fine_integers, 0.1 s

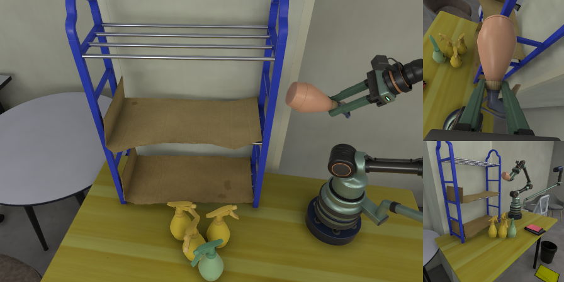R 64 -89 473, 42 -58 -70, -61 -75 26, 29. Camera 677 314 982, -38 -62 -69, -85 52 0
6419,-8902,47269,24202,-7175,8433,2912

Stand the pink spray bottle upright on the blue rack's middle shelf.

5936,-10724,47758,23244,-9357,8387,2533
